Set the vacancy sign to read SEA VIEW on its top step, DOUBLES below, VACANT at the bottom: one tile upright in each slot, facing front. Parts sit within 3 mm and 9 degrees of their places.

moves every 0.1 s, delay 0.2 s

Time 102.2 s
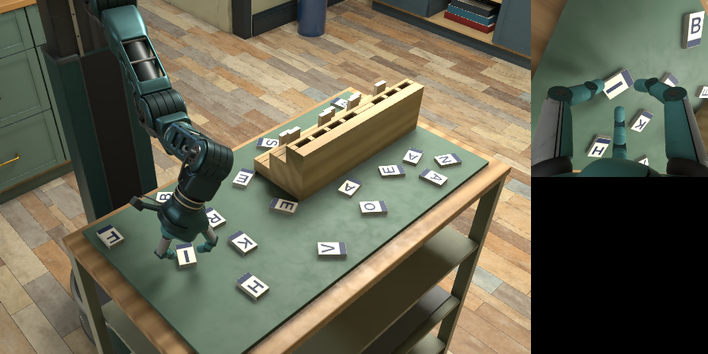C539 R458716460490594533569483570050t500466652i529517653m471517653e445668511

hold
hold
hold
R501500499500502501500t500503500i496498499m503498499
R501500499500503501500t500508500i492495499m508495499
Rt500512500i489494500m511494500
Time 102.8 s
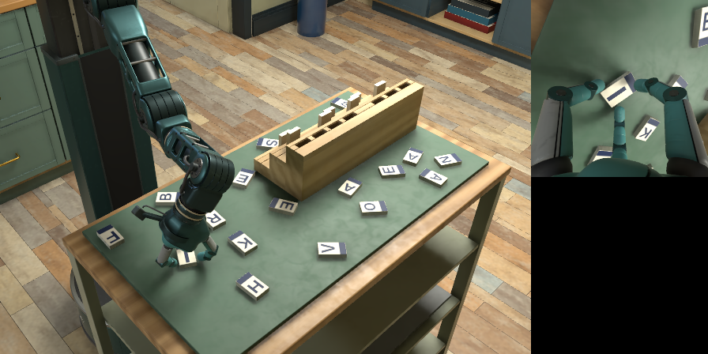C539 R457720460490594533569483570050t500466652i529517653m471517653e445669512

Rt500512500i490494500m510494500
Rt500502499i497498499m503499499
Rt500512495i486492492m516491492
Rt500520490i476486485m526485484
Rt500523489i475486484m529483482
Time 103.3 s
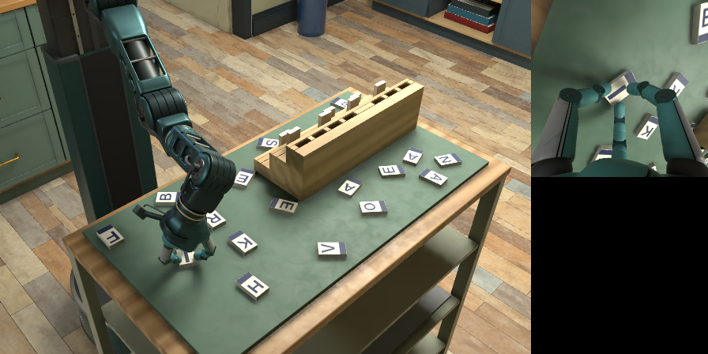C539 R458720460491594533571483568028t500477652i518510652m480512653e445668511

R500499500t500526486i482490487m532482478
R500489500t500523488i496498497m529483481
R503478500499500500500t500522489i503502504m528484482
R516469503494500503500t500516493i512507510m520488489
R533466508488499506500t500512495i513508510m516491492
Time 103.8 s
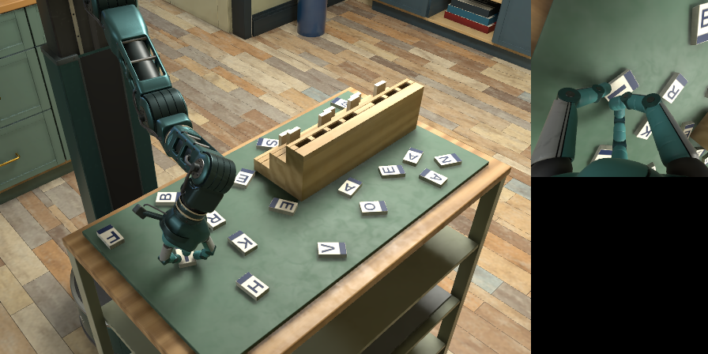C539 R458717460490594533571483568020t500477652i493496636m480512653e445667511

R548468514481497508500t500513495i509505506m517490491
R555472520477496509500i503502501
R557476525475495508500t500516493i497498497m520488489
R556477527474494506500t500519491i493496495m523487486
R554478529474492503500t500521490i492495494m526485484
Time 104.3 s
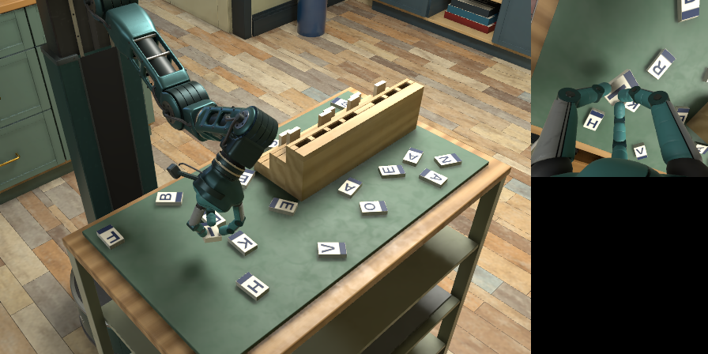C539 R481701467478597499568516572018t500476652i505503645m480512653e462670525

R553479532474490501500t500519491i497498498m523487486
R550479535474489499500t500521490i497498499m526485484
R548478539474488497500t500524488i497498498m529483481
R544478542475487494500t500526486i494497495m531482478
R541479544476487490500t500524488i498499498m529483481
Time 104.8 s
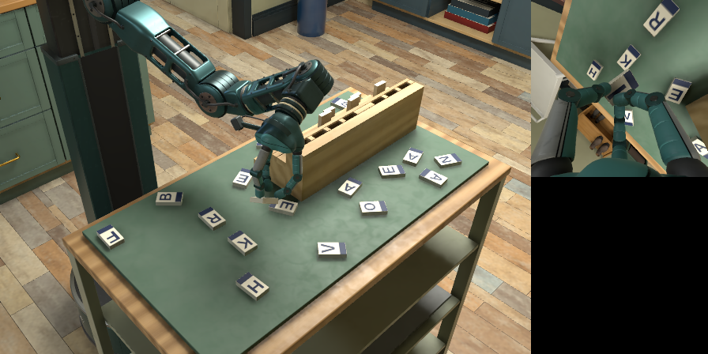C539 R508689483482585451555550566016t500477652i497499641m480512653e474677549

R536480547478486486500t500525487i499499499m530483480
R533481550480485483500t500526486i499500500m531482478
R528484553483484481500
R524487556485484480500t500524488i501501502m529483481
R519491559489483479500t500520490i506503504m525486485
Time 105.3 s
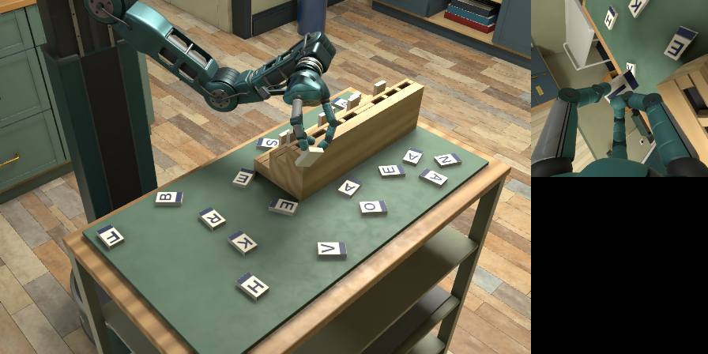C539 R526679505514563423554560559019t500477652i494497638m480512652e471690571

R516495560492482478500t500517492i508505506m522487488
R512502556496483481500t500520490i504502502m525486485
R509510550498484485500t500522489i498499499m527484483
R505517534499489491500t500517492i501501501m521488488
R502520517499494497500t500512495i507504505m515491492
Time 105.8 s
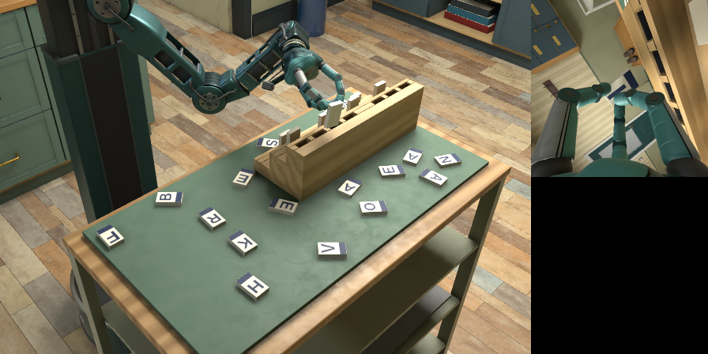C539 R535675535556538426555549567014t500477652i500500642m480512653e458702585

R501514505
hold
R500501500501500500500i502501501
hold
hold
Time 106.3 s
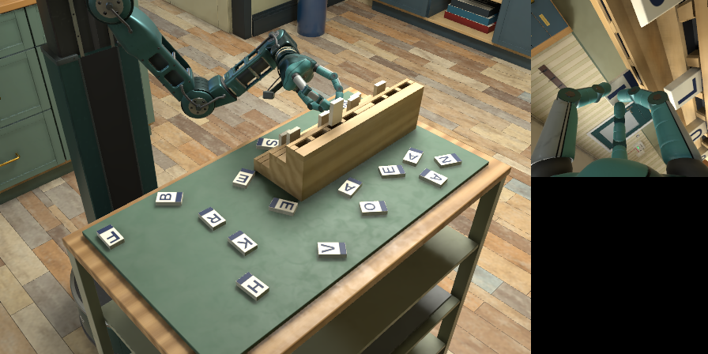C539 R537682542564534431552547571019t500477652i506503646m480512653e453705587

R499500500501500499500
R499501501502500497500
R499504501
R499507500
R499509500
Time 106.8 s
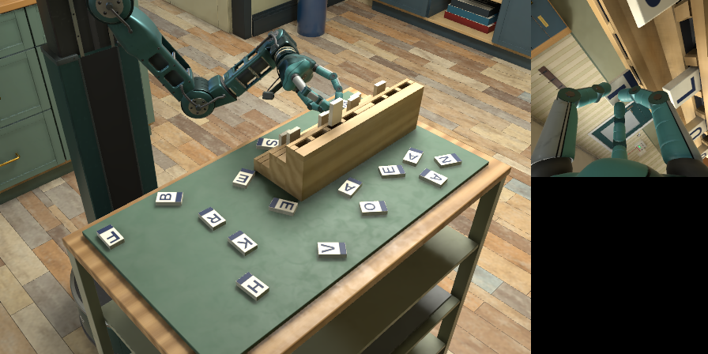C539 R536682542565534432553544572019t500477652i506503646m480512653e453705587

R500509500
R500508500
R500507499
R500504499
hold
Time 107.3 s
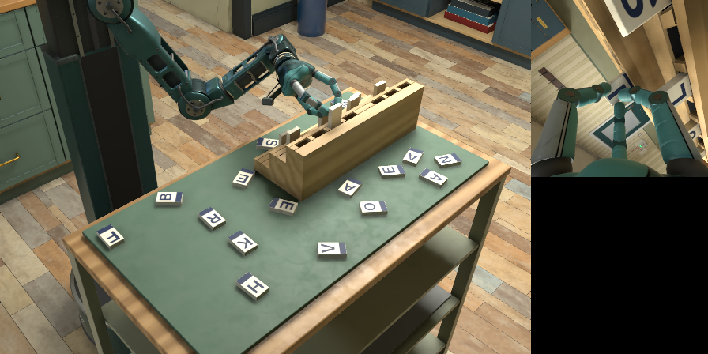C539 R536686542565534432553544572019t500477652i506503646m480512653e451706586

R500500500
hold
hold
Rt500507497i505503502m510494495
Rt500497499i515509505m499500498
Rt500491500i522513506m492505500
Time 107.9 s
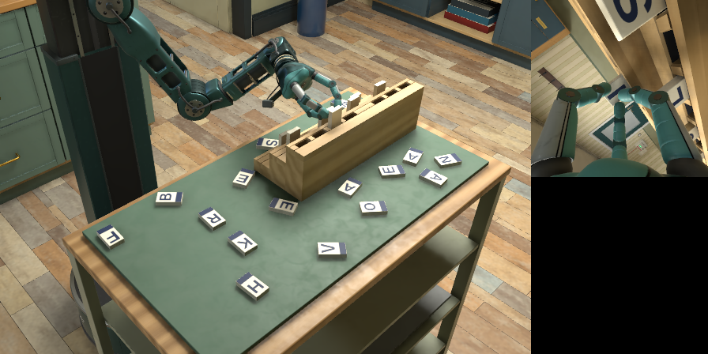C539 R536687542564534432553544572019t500476652i507504647m480512653e451706586

Rt500489500i519511504m490506500
hold
Rt500497501m496502501
hold
Rt500501500
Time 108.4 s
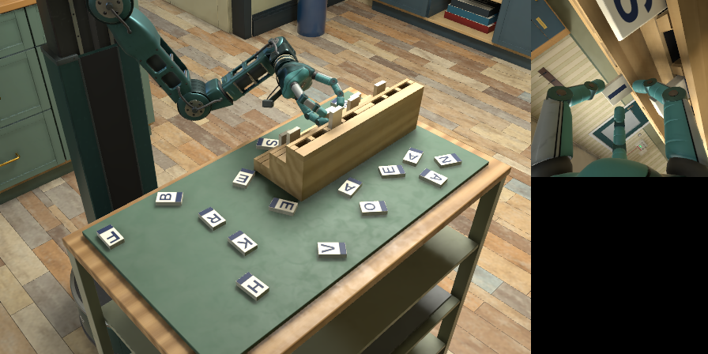C539 R536687542565534432553544572051t500466652i528516652m471517652e451706586

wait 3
R494493507
R487487511502501498500
R481483503507506492500
R480482489513511486500
R481483473518516483500
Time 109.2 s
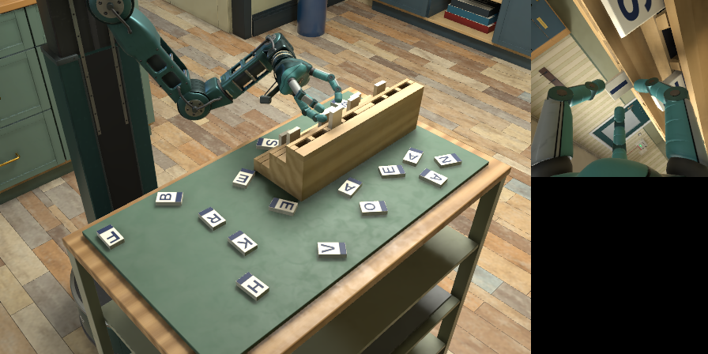C539 R533684545564534432555542572050t500467652i529517652m471517653e450706587

R485487462520519482500
R491490452520520483500
R498493446519518484500
R504497441518514488500
R509502439516509493500
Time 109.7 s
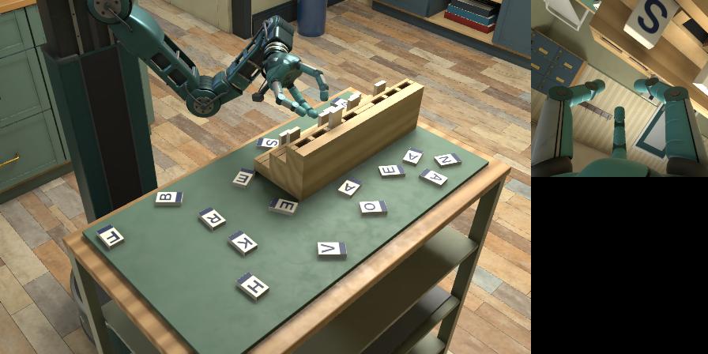C539 R525677527554539425581499558050t500467652i529517652m471517653e462698578

R511507438513502499500
R512512439511494503500
R511520441511486506500
R510526443511480507500
R507532448510474507500
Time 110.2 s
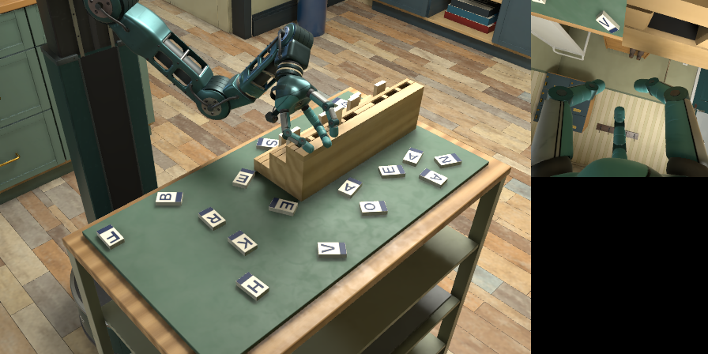C539 R531681496552555434584481550050t500467652i529517652m471517653e468689557

R504536452510470506500
R499541458511468504500
R496544464511469501500
R493547475511475499500
R492547484510482498500
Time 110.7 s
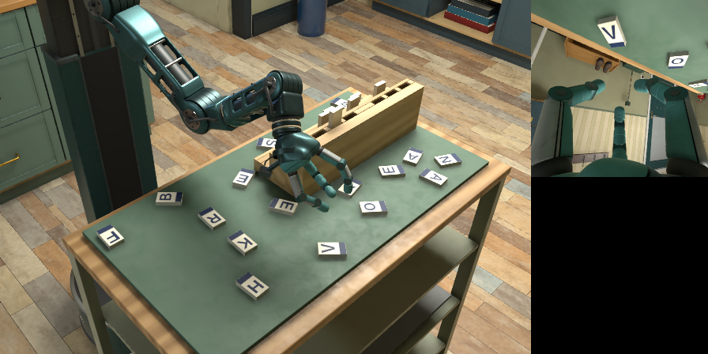C539 R533699472567570476555475580050t500467652i529517652m471517653e458685535

R495541493506490499500
R498533499
R501519502
hold
hold
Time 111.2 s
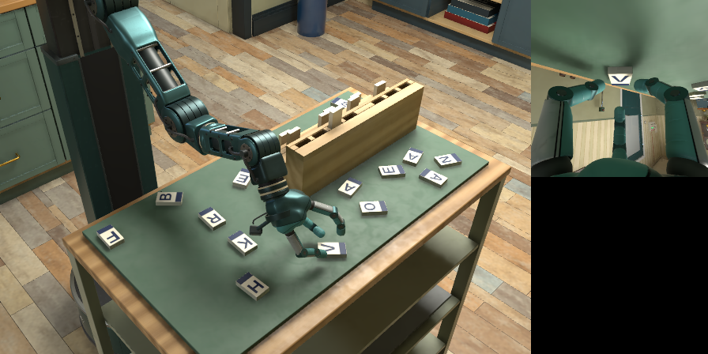C539 R531719466571571500536464586050t500467652i529517652m471517653e453685530

hold
R499500501t500505500i496497500m506497499
R499500501500499500500t500511500i491495500m511494499
Rt500512500i490494500m511494500
Rt500512500i490494500m510494500
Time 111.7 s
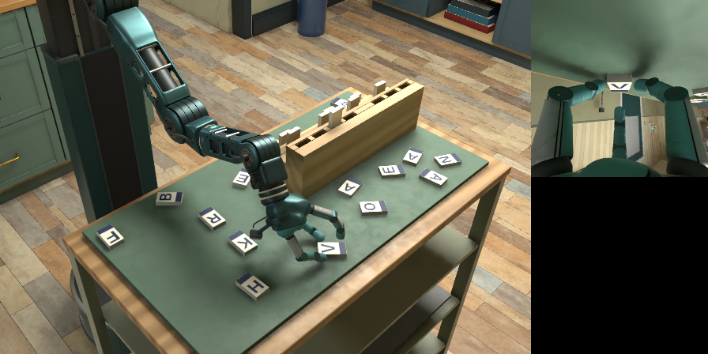C539 R531720466571571499536465586046t500469652i528516652m473516653e453686530

Rt500504499i494497498m505497498
Rt500510495i486492493m512493493
Rt500511494i485491492m512493493
Rm509495495
R500499500t500516493i480488489m509495495
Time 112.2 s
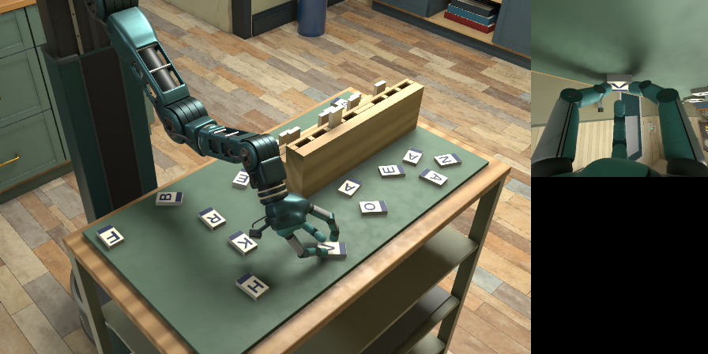C539 R531719467571571500535465587024t500478652i521512653m488507649e453686530

R500490500t500514494i481489490m504498498
R502478500500502498500t500512495i484491492m499500501
R509467500501508491500
R516463500503514484500
R521465502506519479500
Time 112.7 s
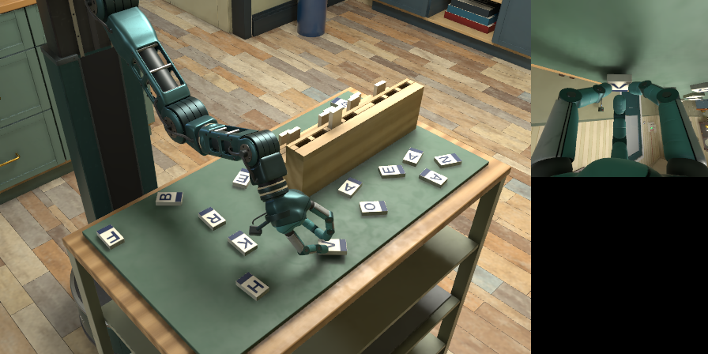C539 R532712466574567497538463585018t500478652i521512653m495503645e453685530

R522469504509522477500
R521473506511522475500
R521474507512521475500
R519476508513521475500
R518477509514520475500
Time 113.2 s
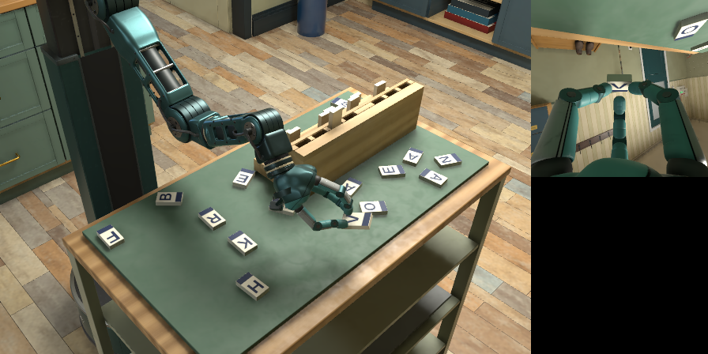C539 R542696468589539477544437564019t500478652i521512653m494503646e455688535

R516479511516519475500
R515479512517518475500
R513482515518517476500
R511482518518516476500
R509483520520515476500
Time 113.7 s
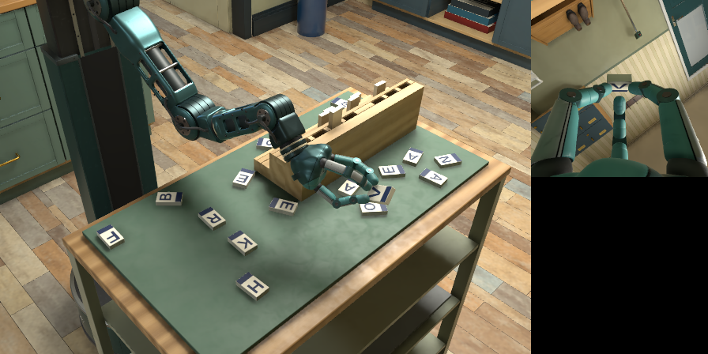C539 R551684473587510452526408528019t500478652i521512653m494503646e458691543

R508483522521515476500
R506484524522514477500
R505486527522513477500
R504487528523512477500
R503487530524511478500
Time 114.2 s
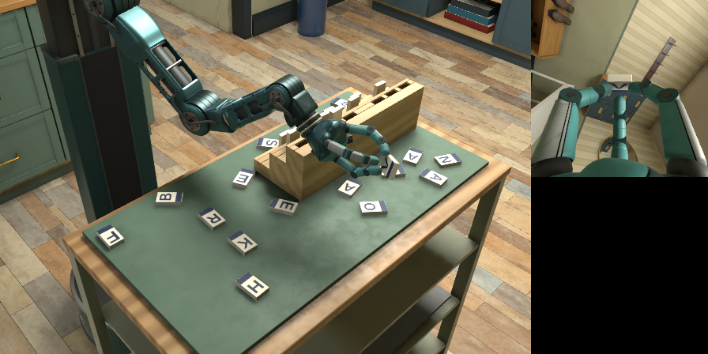C539 R555675484573498431488401490019t500478652i521512653m494503646e461692551

R502487531525511479500t500513494i483490491m501499499
R501489532525511479500t500512495i484491492m500500499
R501490533526510479500
R500492535527509480500t500513494i483490491m501499499
R499493537527509481500
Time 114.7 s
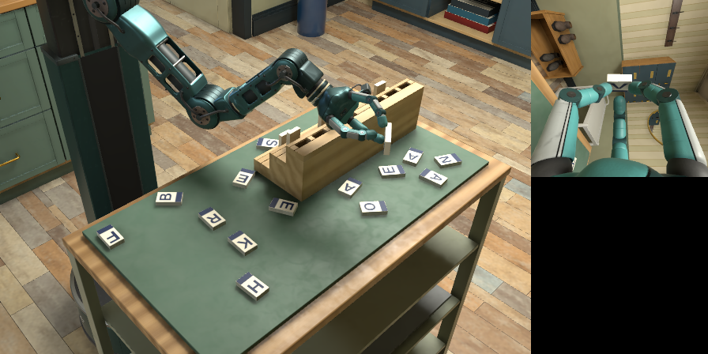C539 R555669499557507418448426457018t500478652i521512653m495503645e465693559

R498495539528509481500t500512495i484491492m499500501
R498497540529509482500
R497498540529508483500t500514493i481489490m502499499
R496499541529508484500t500513494i483490491m501499499
R495502541530508485500t500512495i484491492m499500500
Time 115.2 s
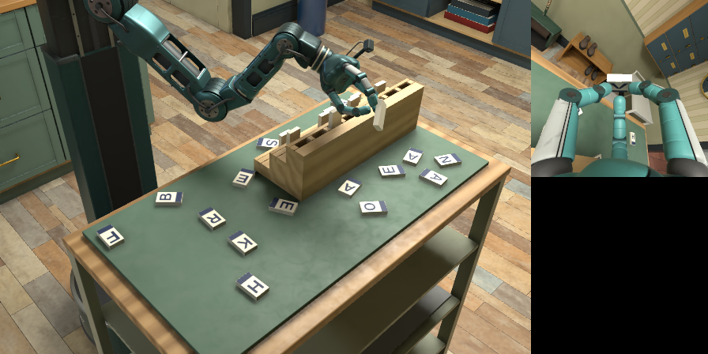C539 R554667519550531419423475442019t500478652i521512653m494503646e467693567

R494505543531508487500m498501501
R492509543531508488500
R488515541530508491500
R485521536527508494500
R488524525518506498500
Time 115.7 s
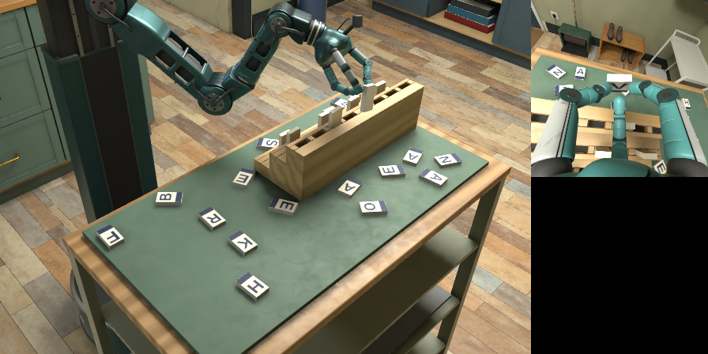C539 R550671544551561439414527456019t500478652i521512653m494503646e467694575

R492523512509503500500
R496515504
R499506500501501500500
R500500500
hold
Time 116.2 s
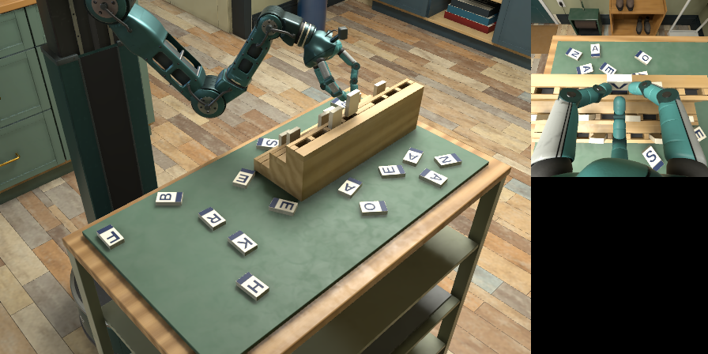C539 R546680551549570448413536466019t500478652i521512653m494503646e462698577

hold
R500501500500500501500
R500503500500499501500
R500505501
R499506500
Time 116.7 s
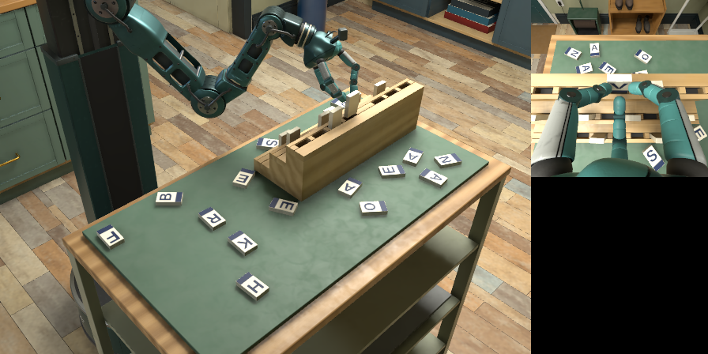C539 R546681551548571448412535467019t500478652i521512653m494503646e462698577

R499508500
R499509500
R500509501
R500508501
hold
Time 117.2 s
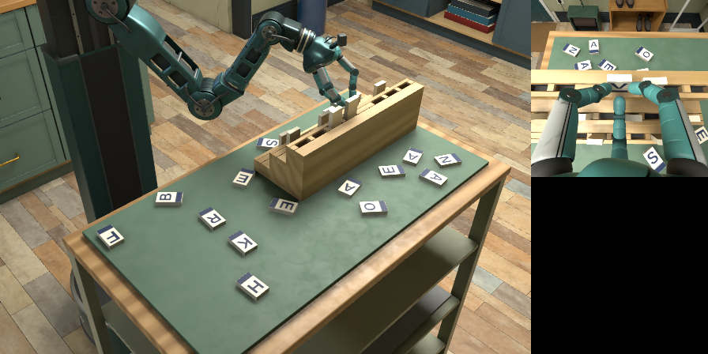C539 R546685551548571448413535466019t500478652i521512653m494503646e460700577

hold
Rt500514493i481489490m503498498
R500501500t500512495i484491492m500500501
Ri485491492
Rt500506497i490494495m493504503
Rt500496499i500500498m484509505
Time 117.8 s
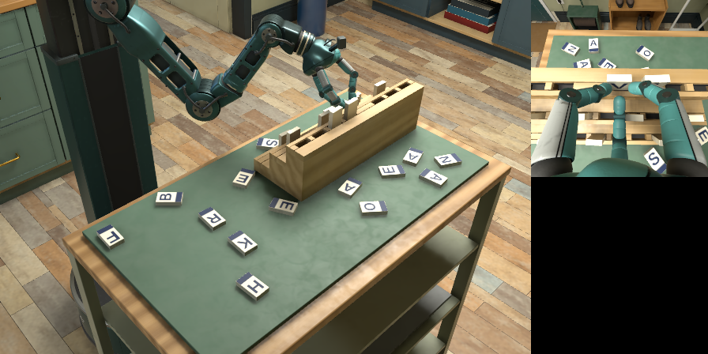C539 R546686552548571448413535466018t500478652i521512653m495503645e459701578

Rt500490500i507504500m478513506
Rt500489500i509505500
Rm489507502
hold
Rt500499500
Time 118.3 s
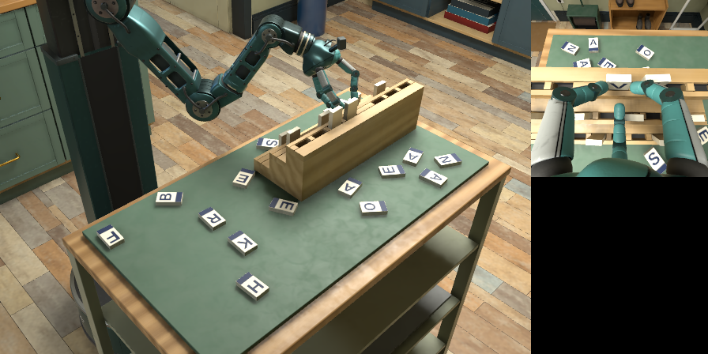C539 R546686552548571448412535466045t500468652i527515652m474515652e459701578

hold
hold
hold
R499499500
hold
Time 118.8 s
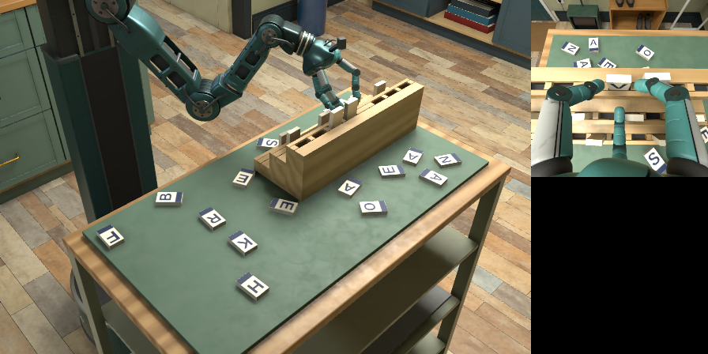C539 R546686552548571448413535466051t500466652i529517652m471517652e459701578

hold
hold
R494494507
R490485511501500498500
R492470504505499492500
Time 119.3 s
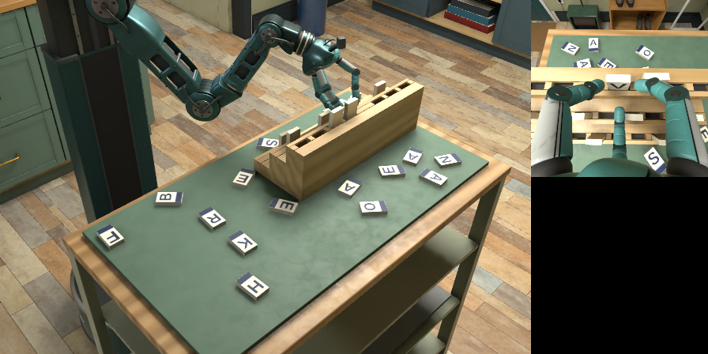C539 R545685552548571448412535466051t500466652i529517652m471517652e459701578

R499460490509499487500
R509460470512499487500
R518468455513499490500
R523484445513499496500
R524500443512499500500
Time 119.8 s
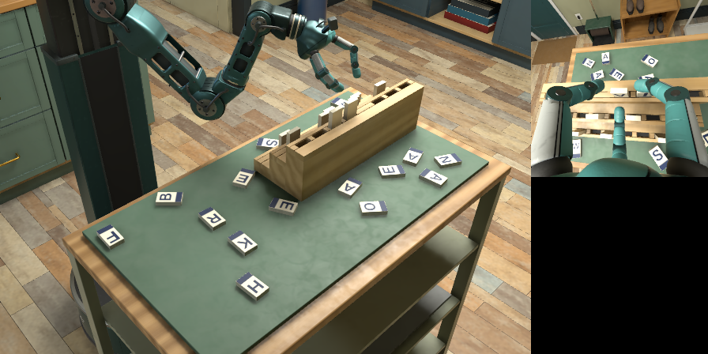C539 R547668544561569460421554472051t500466652i529517652m471517652e465695569

R522517445511498504500
R519529449511497507500
R515540454511497509500
R512546458511498510500
R509550464511498510500
